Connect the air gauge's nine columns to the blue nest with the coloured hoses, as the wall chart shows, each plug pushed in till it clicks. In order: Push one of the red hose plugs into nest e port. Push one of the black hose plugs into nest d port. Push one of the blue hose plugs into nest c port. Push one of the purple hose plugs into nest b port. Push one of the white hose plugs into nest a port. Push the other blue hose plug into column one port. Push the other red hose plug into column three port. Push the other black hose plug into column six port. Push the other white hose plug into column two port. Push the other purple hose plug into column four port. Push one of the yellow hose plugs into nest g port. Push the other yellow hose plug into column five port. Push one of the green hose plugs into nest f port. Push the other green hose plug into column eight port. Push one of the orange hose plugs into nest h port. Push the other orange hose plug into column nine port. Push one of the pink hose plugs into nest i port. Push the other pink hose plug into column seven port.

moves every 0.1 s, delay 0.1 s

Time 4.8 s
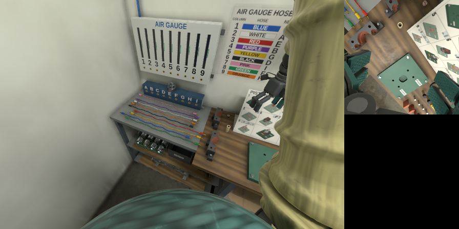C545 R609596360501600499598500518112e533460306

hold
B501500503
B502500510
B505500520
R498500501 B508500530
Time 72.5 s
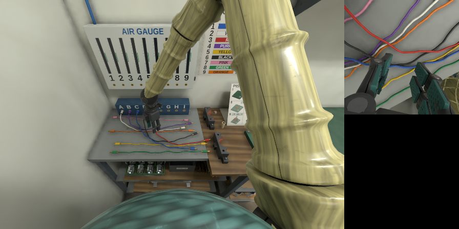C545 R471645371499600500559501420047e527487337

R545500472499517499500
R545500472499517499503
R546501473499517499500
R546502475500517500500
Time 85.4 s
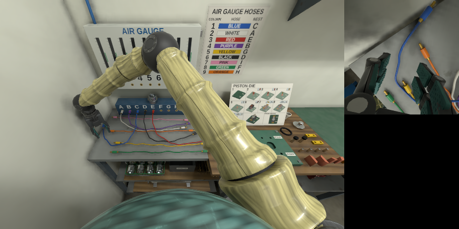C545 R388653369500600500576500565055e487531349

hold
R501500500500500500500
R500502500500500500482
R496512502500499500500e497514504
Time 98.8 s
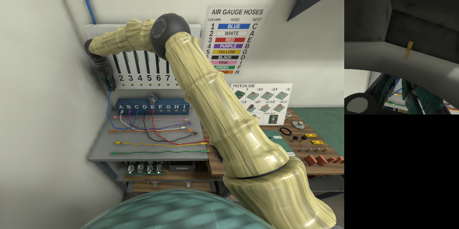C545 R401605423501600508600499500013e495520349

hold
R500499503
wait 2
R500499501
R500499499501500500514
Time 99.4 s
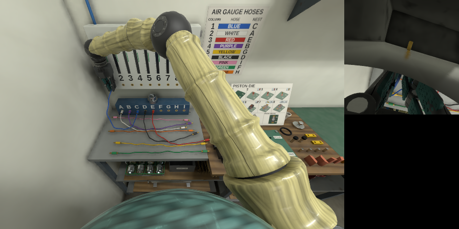C545 R401605422500600509600500500013e496519349

R500499498
hold
hold
hold
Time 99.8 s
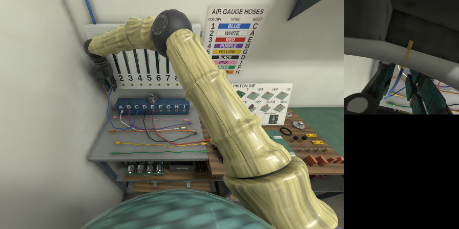C545 R401605422500600510600500500028e496518348

hold
R503484490496501500500e508493500
R509470480493503500507e516484499
R525472476494507500500
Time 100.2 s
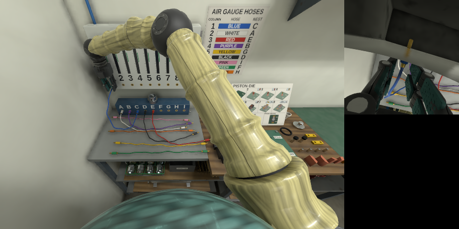C545 R401603420500600507600500499028e497517348

R541485477497511500512
R549493480498514500500
R552498482498516500506e545467493
R552500482499516500500e545470492
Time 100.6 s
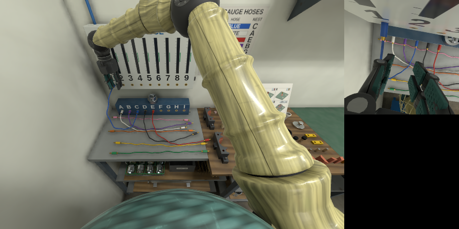C545 R416595411500600503599500484040e512503346

R552500482499516500504e543471489
R552501482499516500500e539473487
R552503482499515499503e538475486
R551506482499515499500e536478486
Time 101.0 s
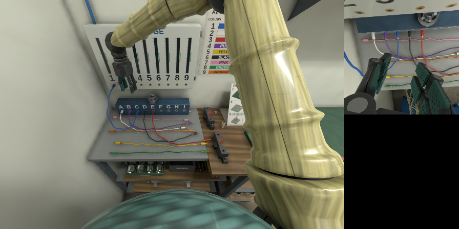C545 R438595403500600502592501462050e530490341

R551509482499514500500
R551512482499514500500
R550514482499513499500e530486487
R548516483499512499500
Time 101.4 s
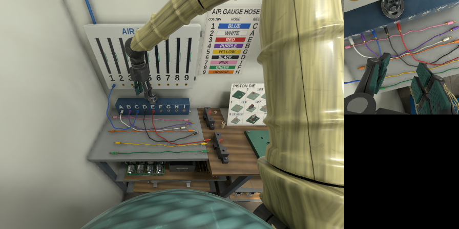C545 R460599395500600501582501443053e545481334

R547519484499512500500
R548520484499512500500e524491489
R548520483499511499500e524492490
R547520483500511499500e522493490
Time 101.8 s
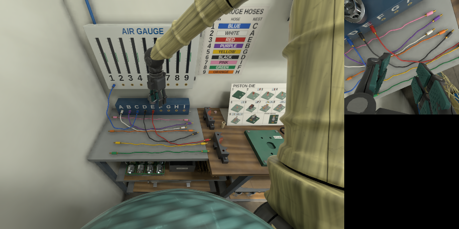C545 R480607388500600501570500429053e557476329

R547520484500512499500
R547520483499512500500
R546519483499511500500
R547520484500511499500e517496490
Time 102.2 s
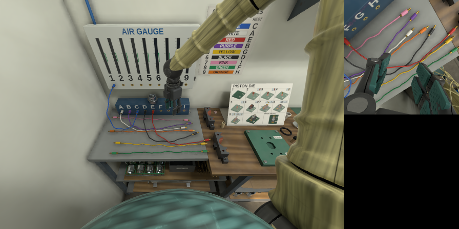C545 R501616380500600500557500418053e566473324

R547520484500512499500e516496491
R547520484500512500500e515497492
R547520483500511500500e513497493
R547520484500511499500e512498494
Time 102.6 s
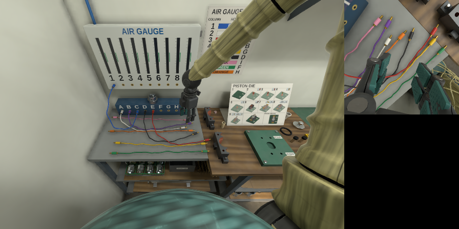C545 R521625373500600500542500409053e573472320

R546521484500511499500
R541526485500510499500
R535533487499509499500
R524540492499506499500e488517524
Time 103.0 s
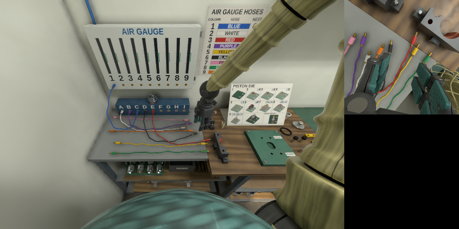C545 R540635366500600500527500404053e577472319

R513543496500503500500e480521531
R505534498e478518527
R500521499e483512517
R499509499e490506508
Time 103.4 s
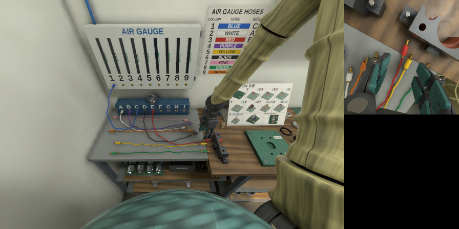C545 R548652363499600499521499402053e572480330

Re496501502
hold
hold
hold
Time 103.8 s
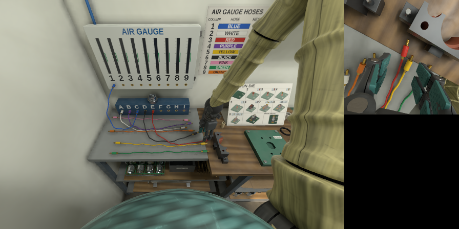C545 R547654363500600500521500402053e569481332

hold
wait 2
R499499500
hold
hold
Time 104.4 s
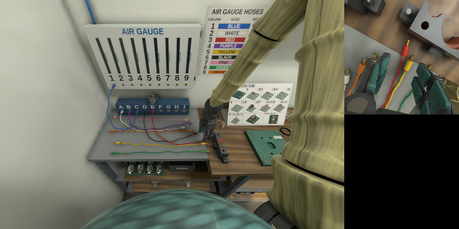C545 R547654363500600500521500402053e569481332

hold
R494507501500500500483
R488514503500500500468
R486517505
R488515504
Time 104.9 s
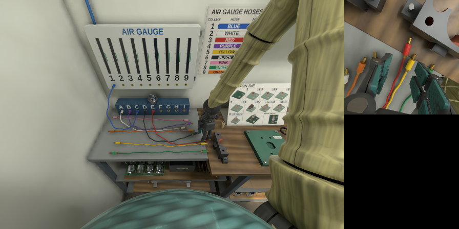C545 R545656364500600500521500402037e565483335

R493514502
R497513500
R498514500
R498513500
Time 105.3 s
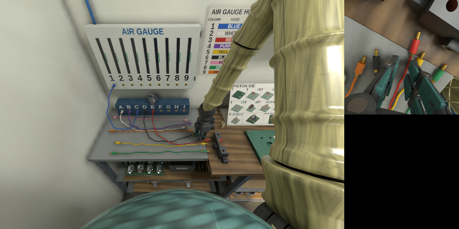C545 R542663365500600499521499402021e559488341

R500508497
R501502493
R502499490
R503499490
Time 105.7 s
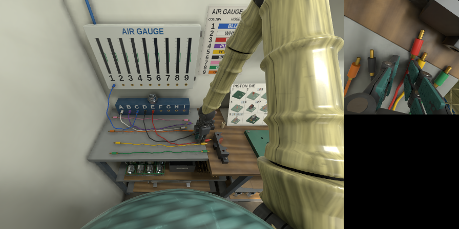C545 R542667363500600500521500402021e555490343

R506501495500500499500
R509502501e502502501
R511503504500500498500e505503502
R511504504e501504503
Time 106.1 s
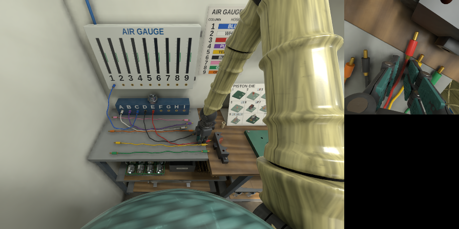C545 R544666362501600500521500402021e554490342

R508505503e497504504
R504506501e495505504
R502504500501500499500e495503503
Re497501501
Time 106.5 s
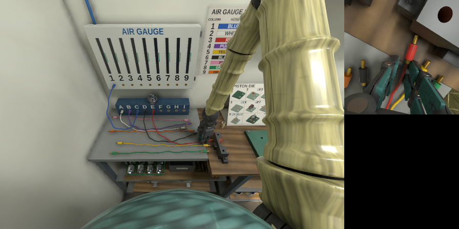C545 R548668363502600500521499402021e554491344

R500500500500500500490
R500500500500500500479
R500500500
hold
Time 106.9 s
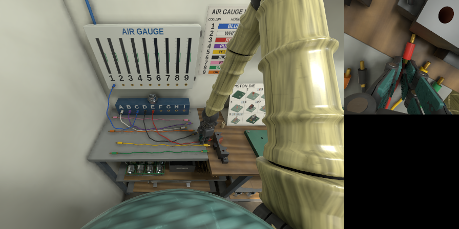C545 R548669363502600500522500402008e554492344

hold
hold
R500500500500500500517
hold
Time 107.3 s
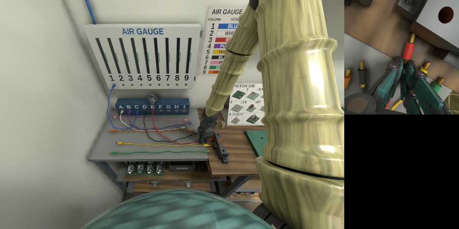C545 R548669363502600500522500402008e554492344

hold
hold
hold
hold
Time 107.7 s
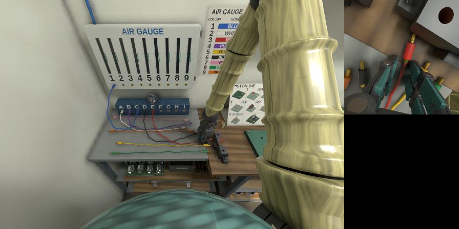C545 R548669363502600500522500402025e554492344

R503500500
R506500500
R508500501
R508500501
R505500501500499500475
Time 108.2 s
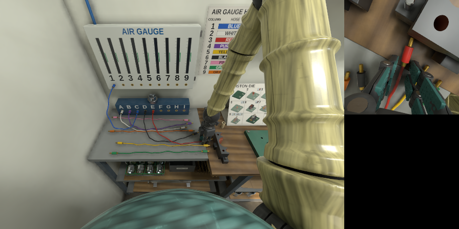C545 R550669363502600500521500402025e556492344

hold
hold
hold
hold
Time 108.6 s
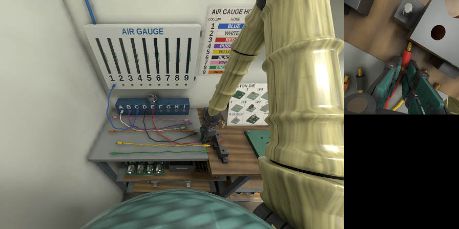C545 R551669363502600500522500403013e558492344

hold
R497485499
R494470498
R492462497
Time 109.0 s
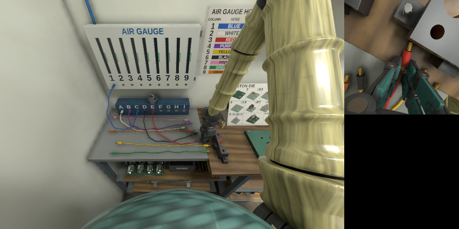C545 R551667363502600500522500403013e559490342

R491463498
R483464503499497500500
R474464507499492500500
R466464511500489500500
